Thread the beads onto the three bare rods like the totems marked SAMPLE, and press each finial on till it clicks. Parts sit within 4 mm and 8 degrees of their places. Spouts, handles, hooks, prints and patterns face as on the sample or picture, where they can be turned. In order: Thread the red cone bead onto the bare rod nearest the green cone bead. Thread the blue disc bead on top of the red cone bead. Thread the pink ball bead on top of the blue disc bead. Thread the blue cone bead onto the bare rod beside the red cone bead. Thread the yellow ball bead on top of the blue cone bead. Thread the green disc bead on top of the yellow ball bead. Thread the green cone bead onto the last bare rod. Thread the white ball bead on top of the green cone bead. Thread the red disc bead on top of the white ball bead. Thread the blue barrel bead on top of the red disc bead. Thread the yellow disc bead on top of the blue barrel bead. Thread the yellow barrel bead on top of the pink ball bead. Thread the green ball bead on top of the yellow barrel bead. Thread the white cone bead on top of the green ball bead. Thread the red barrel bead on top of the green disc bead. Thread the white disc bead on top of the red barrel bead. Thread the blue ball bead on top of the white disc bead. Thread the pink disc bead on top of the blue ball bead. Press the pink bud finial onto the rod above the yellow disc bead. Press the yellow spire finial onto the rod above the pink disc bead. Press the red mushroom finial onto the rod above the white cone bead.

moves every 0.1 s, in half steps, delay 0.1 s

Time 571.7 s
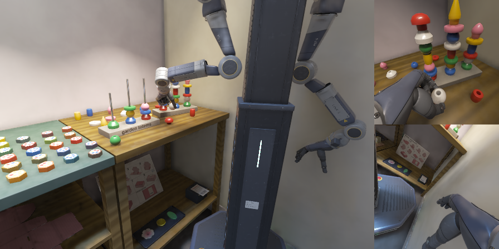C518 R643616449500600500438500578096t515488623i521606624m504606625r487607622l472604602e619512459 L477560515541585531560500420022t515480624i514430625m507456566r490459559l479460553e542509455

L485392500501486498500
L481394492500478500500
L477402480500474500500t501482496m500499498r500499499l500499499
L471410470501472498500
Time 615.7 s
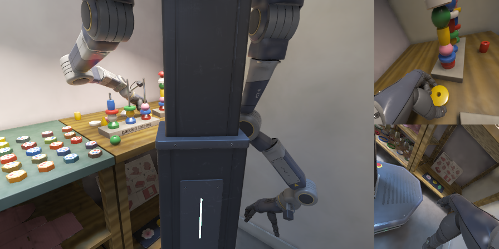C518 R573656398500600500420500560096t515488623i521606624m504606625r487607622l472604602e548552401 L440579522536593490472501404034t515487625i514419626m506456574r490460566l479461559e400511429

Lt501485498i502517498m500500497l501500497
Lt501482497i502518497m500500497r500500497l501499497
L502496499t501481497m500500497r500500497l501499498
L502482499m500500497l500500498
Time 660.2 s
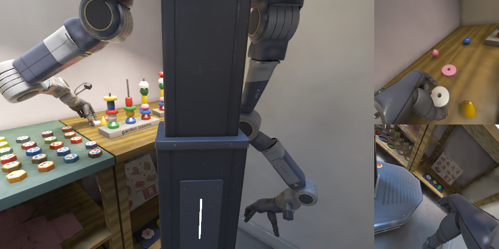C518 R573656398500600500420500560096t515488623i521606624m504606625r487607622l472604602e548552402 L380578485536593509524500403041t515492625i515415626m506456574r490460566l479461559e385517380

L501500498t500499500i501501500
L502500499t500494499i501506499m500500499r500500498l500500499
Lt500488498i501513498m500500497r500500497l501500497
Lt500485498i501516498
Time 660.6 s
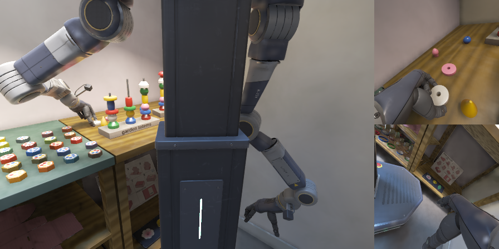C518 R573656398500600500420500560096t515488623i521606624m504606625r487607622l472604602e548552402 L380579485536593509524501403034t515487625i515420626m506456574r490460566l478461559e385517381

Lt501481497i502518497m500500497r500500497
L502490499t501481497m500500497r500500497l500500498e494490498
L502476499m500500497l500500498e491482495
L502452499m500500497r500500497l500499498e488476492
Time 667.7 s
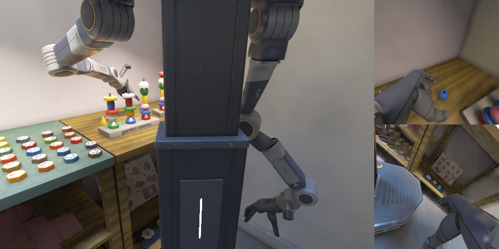C518 R573656398500600500420500560096t515488623i521606624m504606625r487607622l472604602e548552402 L423558540559574532548500412050t515498624i515409625m506456574r490459566l478461559e392504425

L514546542
L501536525
L495520509
hold
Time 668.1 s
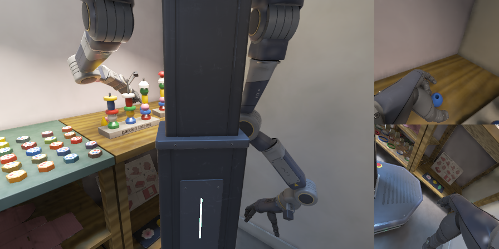C518 R573656399500600500420500560096t515488623i521606624m504606625r487607622l472604602e548552402 L428568550559574532548500412050t515498624i515409625m506456574r490459566l478461559e405511434

hold
hold
hold
hold
L500516500t500491500i500509500
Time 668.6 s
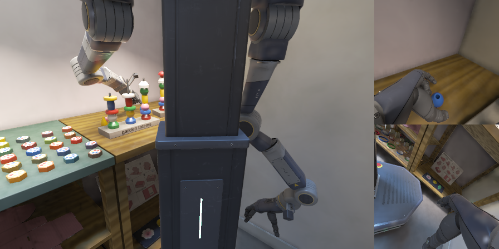C518 R573656398500600500420500560096t515488623i521606624m504606625r487607622l472604602e548552401 L427569550558574532549500413050t515498624i515409625m506456574r490459566l478461559e406512435

L498534501t500488500i500512500
L500536500t500488500i500512500
L501526498t500489500i500512500
L501514496t500491500i500512500
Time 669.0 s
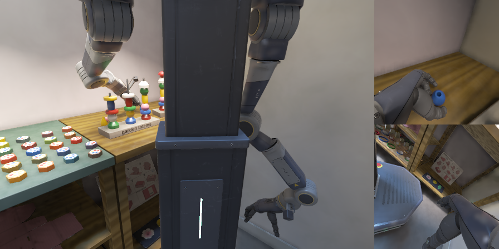C518 R573656398500600500420500560096t515488623i521606624m504606625r487607622l472604602e548552402 L427575551558574532548500412035t515487624i515420625m506456574r490459566l478461559e410515436

L501504496t500491500i500510500
Lt500499500i500501500
Lt500496499i500506499m500500499r500500499
L501500498t501490498i502512497m500500497r500500497l501500497
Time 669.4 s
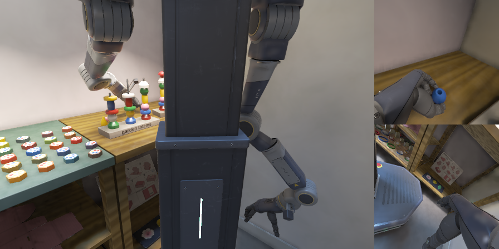C518 R573656398500600500420500560096t515488623i521606624m504606625r487607622l472604602e548552402 L427577551558574532549500413024t515481625i515428626m506456574r490459566l478461559e412517436

Lt501485497i502517496
Lm500500497r500500497
L501494498t501482496i502518495m500500497r500500497l501500498
L503480497m500500497l500500498
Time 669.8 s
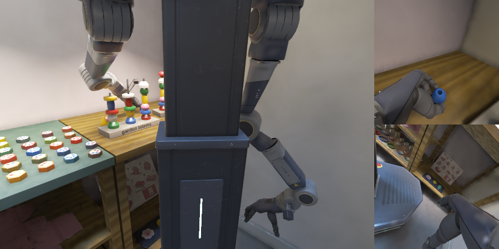C518 R573656398500600500420500560096t515488623i521606624m504606625r487607622l472604602e548552402 L427577551558574532549500413023t515480624i516430625m506456571r490460563l479461557e412517436

L504460495m500500497r500500497l500500498e469476493
L505438485m500500497r500500497l500500498e445460483
L506424468e429446472
L504422445m500500497r500499498l500499498e421438457
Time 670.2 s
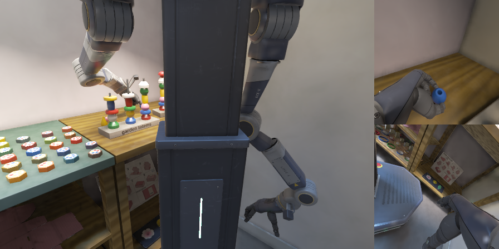C518 R573656398500600500420500560096t515488623i521606624m504606625r487607622l472604602e548552402 L427570550558575532549500413023t515480624i516430625m506456567r490460559l479461554e405512434

L504426426e423436445
L505430414e430444435
L504432411501504498500m500499498r499499498l500499499e441454427
L502432411501514498500e451458428
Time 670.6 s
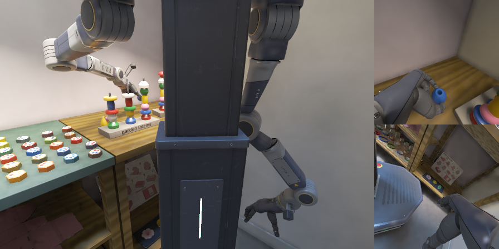C518 R573656398500600500420500560096t515488623i521606624m504606625r487607622l472604602e548552402 L428554535558575533549501413023t515480624i516430625m506456565r491459558l479460552e388498422

L502434413498526499500e460470425
L500434416498534499500e472492429
L504434420501538498500e481510432
L505434422502540499500
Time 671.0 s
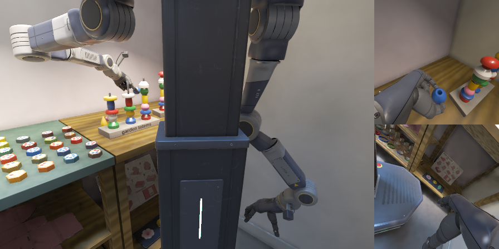C518 R573656398500600500420500560096t515488623i521606624m504606625r487607622l472604602e548552402 L427541516562575523535500406023t515480624i516430625m506455563r490458556l478459551e379492406

L507434423501540498500
L507432423501540498500
L509432421501540498500e495496463
L512432418501536498500e494486465
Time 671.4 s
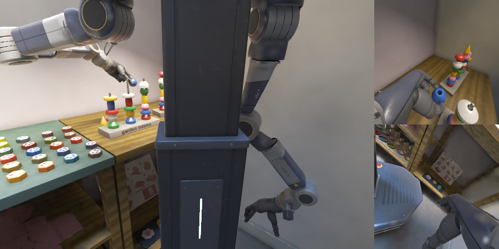C518 R573656398500600500420500560096t515488623i521606624m504606625r487607622l472604602e548552402 L428528498566575504507500400023t515480624i516430625m506455563r490458556l478459551e376494394

L512432418501530498500e495486463
L511444424501520498500e496490457
L508460433e499494449
L503482451e502502459
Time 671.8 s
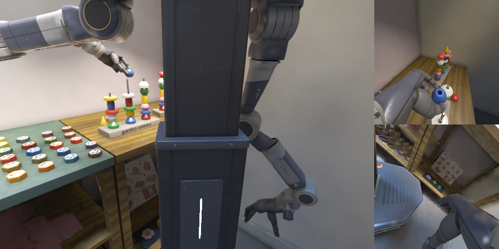C518 R573656398500600500420500560096t515488623i521606624m504606625r487607622l472604602e548552402 L430515480566575490486499401023t515480624i516430625m506455563r490458556l478459551e375491384

L500500466e503508470
L501506484
hold
hold
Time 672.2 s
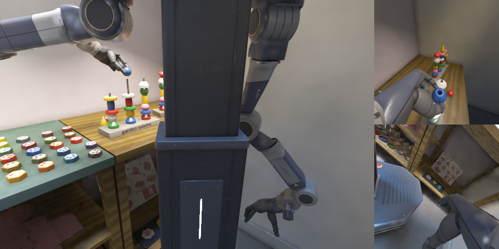C518 R573656398500600500420500560096t515488623i521606624m504606625r487607622l472604602e548552402 L430514472566574490485500401023t515480624i516430625m506455563r490458556l478459551e375492377

Lt503483497i501517496r500499500l500499499
L501498498
L500508500
L499520502
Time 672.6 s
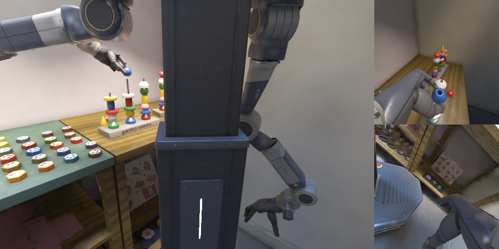C518 R573656398500600500420500560096t515488623i521606624m504606625r487607622l472604602e548552402 L430514473566574490485500401023t516480624i515430625m506455563r490458556l478458551e376492377

L499530502
L500536500
L501552498e507524492
L501564498t501482496e509530492
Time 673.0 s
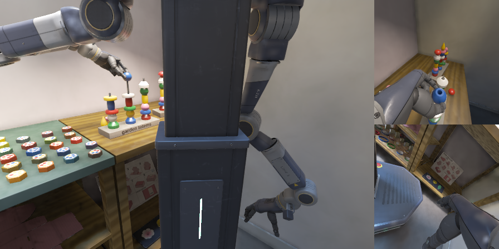C518 R573656398500600500420500560096t515488623i521606624m504606625r487607622l472604602e548552402 L430521473566574490485500401023t516480624i514430625m506455563r490457556l478458551e376496377

L503558497e510530495
L502542499e507524496
L501522498e505514497
L501506498e501502498
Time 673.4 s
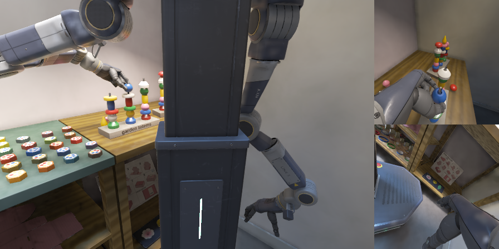C518 R573656398500600500420500560096t515488623i521606624m504606625r487607622l472604602e548552402 L430533473567574490485500401023t516480624i514430625m506455563r490457556l478458551e378502376

hold
Lt500483496
hold
hold
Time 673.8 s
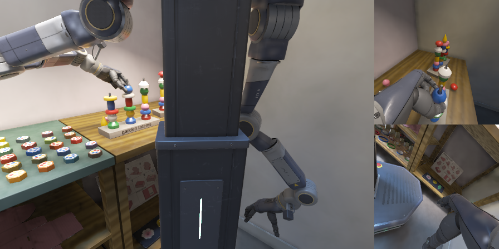C518 R573656398500600500420500560096t515488623i521606624m504606625r487607622l472604602e548552402 L430534473566574490485500401023t516480624i514430625m506455563r490457556l478458551e379502376

L502500499t501491498i502509498
Lt501500500i500501500
Lt501501500i500498500
L499498498t501502500i500497500
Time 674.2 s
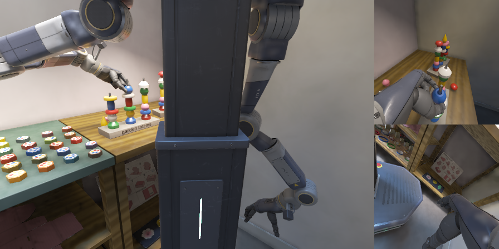C518 R573656398500600500420500560096t515488623i521606624m504606625r487607622l472604602e548552402 L430534473566574490485500401024t515481624i515429625m506455563r490457556l478458551e379502376

L485496500t501503500i500496500
L468496503t500507500i500491500m500501503r500501502l500501501
L447498509501496502500t499514500i500484500m500501507r500503503l501503503
L434500517501490504500t499520500i500479500m500502507r500502506l500502504e498494501
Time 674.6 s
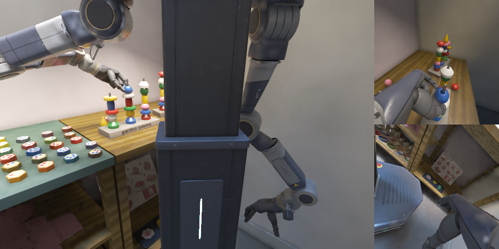C518 R573656398500600500420500560096t515488623i521606624m504606625r487607622l472604602e548552402 L426534474566574490485500401031t516485624i514424625m506455563r490458556l478458551e379503376

L436508524501484504500t500515500m500500506r500501504l501502506e496492505
L445518536500480506500t500508500m500500505r500500503e496494511
L450534547501474511500i501498500r500500502l501500504e498500520
L453548557501470511500r500500502e501506525
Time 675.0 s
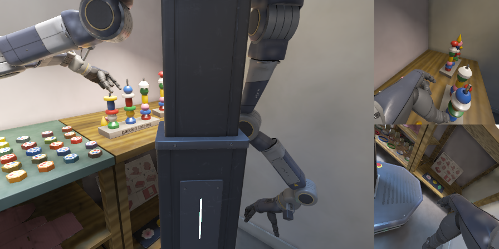C518 R573656398500600500420500560096t515488623i521606624m504606625r487607622l472604602e548552402 L412536480565576497496500400059t515503624i514403626m506457572r490460562l478461557e378502378

L455558559499466510500r500500502e501506530
L457566558498466512500r500500502l500500501e500504534
L458574554498468512500r500500502
L460578548498470512500
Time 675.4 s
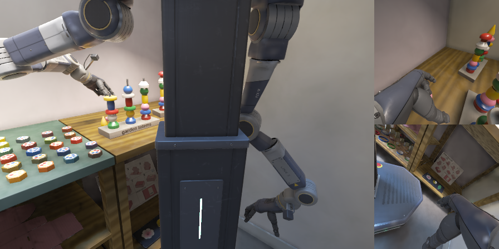C518 R573656398500600500420500560096t515488623i521606624m504606625r487607622l472604602e548552402 L401549494557581511520500402059t515504625i515403626m506457574r490460564l479461559e378503384

L464578541500478508500r500500501
L471576535501486504500e517530541
L482562526499492504500e517526534
L492542514e514522523
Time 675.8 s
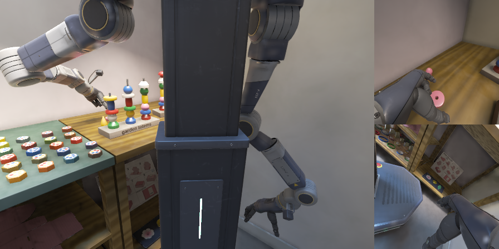C518 R573656399500600500420500560096t515488623i521606624m504606625r487607622l472604602e548552402 L393566504550584519535500406059t515504625i515403626m506457574r490460566l478461559e381508393

L499520504e507510511
hold
hold
L502498499
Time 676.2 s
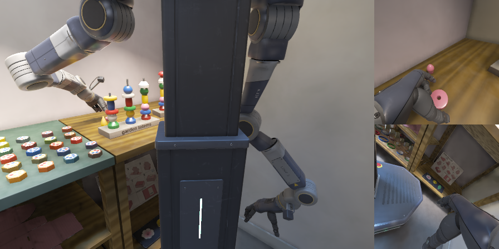C518 R573656398500600500420500560096t515488623i521606624m504606625r487607622l472604602e548552402 L392572506549585519537500407059t515504625i515403626m506457574r490460566l478461559e383511396

L502502501t500497500i500503500
L500516500t500489500i500511500
L500528500502500499500t500489500
L502528501t500490500i500510500
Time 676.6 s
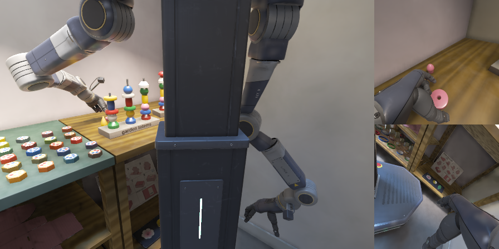C518 R573656398500600500420500560096t515488623i521606624m504606625r487607622l472604602e548552402 L391574506549585519537500407053t515500625i515407626m506457574r490460566l478461559e384512396

L502520499500500500500t500490500i500510500
L501512498t500490500i500511500
Lt500491500i500509500
Lt500499500i500502500
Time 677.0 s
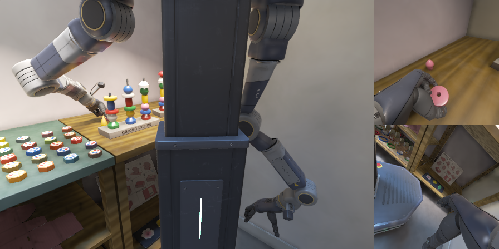C518 R573656398500600500420500560096t515488623i521606624m504606625r487607622l472604602e548552402 L391579507550585520537500407035t515488625i515420626m506457574r490460566l478461559e386516397

Lt500492499i501508499m500500498r500499498l501500498
Lt500486498i501515497m500500497r500500497
Lt500485498i501516497m500500497l501500497
L502496499t500481497i501518497m500500497r500500497
L502480499m500500497r500500497l501500498
L503460497500502500500t501481497i502518497m500500497l500500498
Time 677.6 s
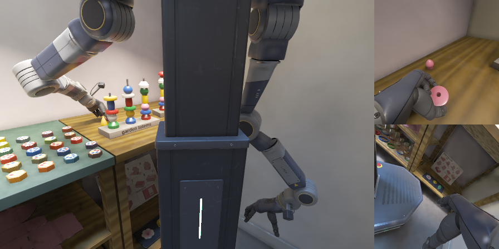C518 R573656398500600500420500560096t515488623i521606624m504606625r487607622l472604602e548552402 L392579507549585519537500407033t515487625i515422625m506456570r490460563l479461557e386516398

L508434494500506500500m500500497r500500497l500500498e478462491
L517414493502512501500e474452490
L533404487500516500500m500500497r500499497l500499498
L546402479500518500500
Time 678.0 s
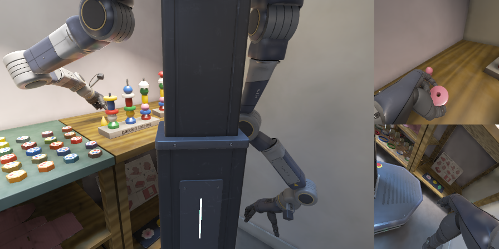C518 R573656398500600500420500560096t515488623i521606624m504606625r487607622l472604602e548552402 L393566506550585517532500405033t515486624i515421625m507456567r490460559l479461554e382508395

L554404473500520500500e481454482
L557406469500522500500t502482497m500499498r500499498l500499498e484454485
L559410464500524500500e486458483
L558412459501524498500e488458484
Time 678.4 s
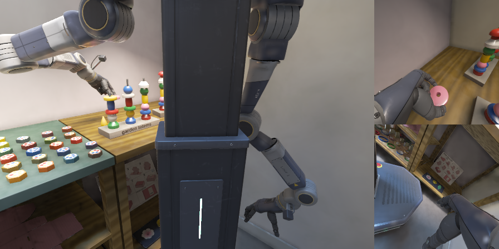C518 R573656399500600500420500560096t515488623i521606624m504606625r487607622l472604602e548552402 L404546500552585510518500402033t515486624i515421625m507456564r490459557l479459552e377498391

L556414454501522498500r499498499l500499499
L555416450500522500500
L555420442500522500500
L554428439498522499500e496472474
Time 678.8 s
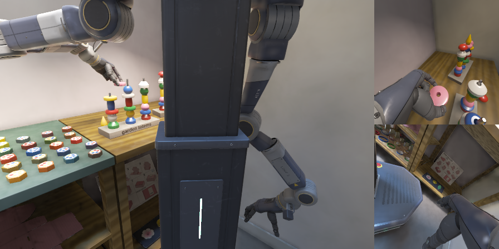C518 R573656398500600500420500560096t515488623i521606624m504606625r487607622l472604602e548552402 L416527490552585501501501400033t515486624i515421625m507455563r490457556l478458551e375489386

L550446440499518498500e497474474
L544466444501512498500
L535486452501508498500
L526502464500506500500
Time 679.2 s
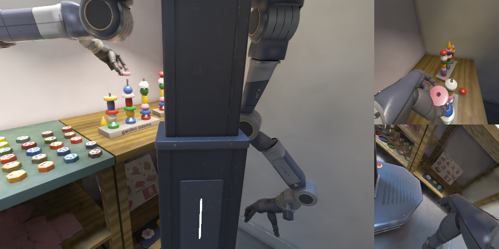C518 R573656398500600500420500560096t515488623i521606624m504606625r487607622l472604602e548552402 L427516477552585494488500401033t515486624i515421625m507455563r490457556l478458551e374484380

L514506481500504500500
L506502494
hold
hold
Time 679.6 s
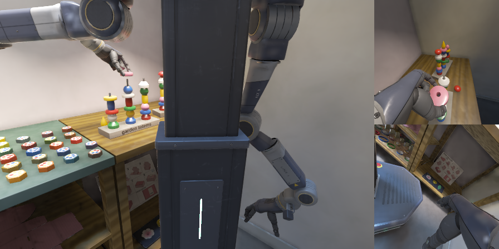C518 R573656398500600500420500560096t515488623i521606624m504606625r487607622l472604602e548552402 L430516472552585493485500401033t515486624i515421625m507455563r490457556l478458551e375485377

L502510501498500499500
L501522502
L501530502
L500532500e502514499
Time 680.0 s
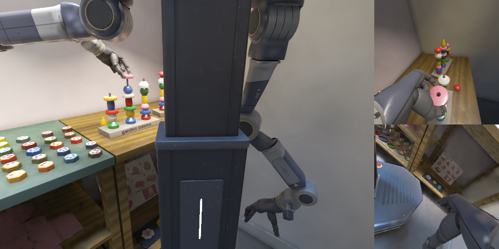C518 R573656398500600500420500560096t515488623i521606624m504606625r487607622l472604602e548552402 L430520473553585492485499401033t515486624i515421625m507455563r490457556l478458551e375487378

L501534496e503514497
L501532496500500500500e503516497
L503520497
L501506498
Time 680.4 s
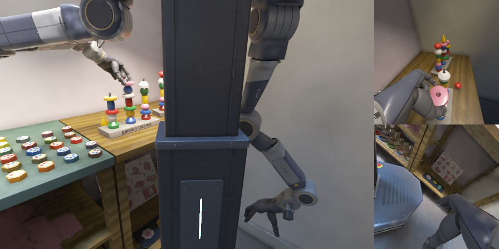C518 R573656398500600500420500560096t515488623i521606624m504606625r487607622l472604602e548552401 L430527473553584492485499401033t515486624i515421625m507455563r490457556l478458551e375491377

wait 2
Lt500486498i501514498
L502500499t500495500i500505500
Lt500501500i500499500
L499500498t500502500i500498500
L486498498499498502500t500503500i500497500
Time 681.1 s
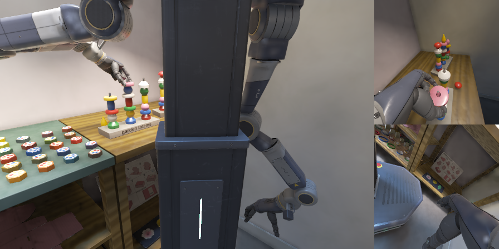C518 R573656398500600500420500560096t515488623i521606624m504606625r487607622l472604602e548551401 L430527473553585492485499401036t515488624i515420625m507455563r490457556l478458551e375491377

L471496499501494502500t500504500i500496500
L453500504503490505500t500507500i500492500m500501505r500502504l500502504
L442508514501486509500m500500506r500501504l500501503e499490496
L442522532501482511500m500500506r500502507l501502506e496486511
